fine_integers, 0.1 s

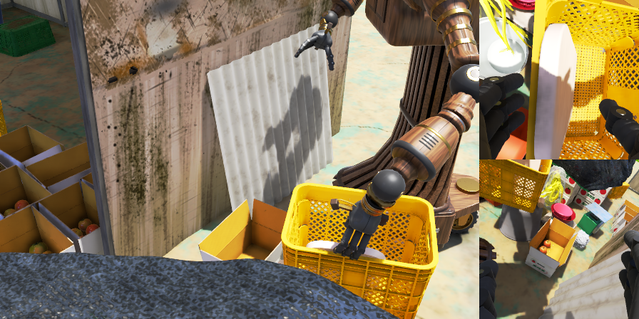R 294 -259 741, 38 83 -41, 89 -19 42, 126, tips 0 -75 145, 23 74 147, 0 74 147, -23 74 147. L 363 670 615, 26 -26 -93, -29 -94 18, 79, tips 0 52 145, 23 -45 147, 0 -45 147, -23 -45 147. Camera 681 1656 1539, -3 -83 -55, -100 5 -2
29433,-25905,74132,-16343,-17213,-14503,12610,0,-7530,14509,2303,7362,14675,0,7362,14675,-2303,7362,14675,36290,66988,61490,28581,-3826,4428,7923,0,5240,14525,2303,-4453,14689,0,-4453,14689,-2303,-4453,14689

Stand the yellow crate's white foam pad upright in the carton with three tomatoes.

29433,-25900,74138,-16341,-17212,-14509,12610,0,-7528,14510,2303,7360,14675,0,7360,14675,-2303,7360,14675,36121,66637,61056,28607,-3830,4418,7615,0,5338,14517,2303,-3953,14689,0,-3953,14689,-2303,-3953,14689
